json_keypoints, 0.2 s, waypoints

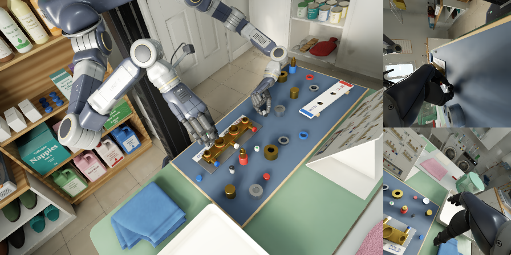R 493 -153 301, 0 0 -100, 100 0 0, 96, tips 15 -12 123, 21 106 124, 4 106 125, -13 107 122, -28 104 102. L 428 211 29, 59 -38 -71, 54 84 0, 5, tips 15 -32 124, 16 -60 126, 7 -44 63, -10 -42 56, -22 -42 51. Base. Camera 894 -388 780, -62 33 -71, 64 74 -22
{"right": {"points": [493.5, -153.1, 420.6, 435.3, -152.9, 300.7, 551.3, -153.0, 300.5], "thumb": [14.9, -12.0, 123.1], "index": [21.1, 105.6, 124.2], "middle": [3.9, 106.3, 125.3], "ring": [-12.6, 106.7, 121.6], "little": [-28.2, 104.4, 102.2]}, "left": {"points": [356.7, 257.3, 113.5, 434.6, 221.7, 28.6, 421.2, 200.8, 28.7], "thumb": [15.1, -31.9, 124.4], "index": [15.6, -59.5, 125.6], "middle": [6.9, -44.0, 63.0], "ring": [-10.3, -41.8, 56.2], "little": [-21.8, -41.9, 51.3]}, "base": [0.0, 0.0, 0.000]}

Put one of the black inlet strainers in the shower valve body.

{"right": {"points": [493.2, -153.1, 420.7, 435.2, -152.9, 300.7, 551.2, -153.0, 300.7]}, "left": {"points": [356.7, 257.4, 125.9, 433.3, 219.7, 41.0, 422.6, 202.9, 41.0], "thumb": [16.9, -44.4, 120.4], "index": [16.9, -48.2, 121.9], "middle": [6.8, -44.8, 62.6], "ring": [-10.2, -43.3, 55.6], "little": [-21.4, -41.9, 51.1]}}
